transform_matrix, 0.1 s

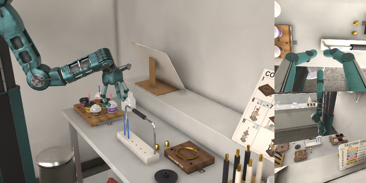R 326 352 196, 9 23 -97, 64 -76 -12, 44, tips 0 -18 152, 16 9 152, -48 28 152. Base. Camera 1189 -642 736, -57 74 -36, 80 60 -3
matrix: 0.761 0.642 0.088 0.326 0.612 -0.757 0.231 0.352 0.215 -0.122 -0.969 0.196; gripper: 0.044; thumb: 0.000 -0.018 0.152; index: 0.016 0.009 0.152; middle: -0.048 0.028 0.152
base: 0.000 0.000 0.000

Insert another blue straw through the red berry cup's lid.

matrix: 0.805 0.585 0.102 0.371 0.555 -0.802 0.220 0.325 0.211 -0.121 -0.970 0.178; middle: -0.048 0.028 0.153
base: 0.000 0.000 0.001
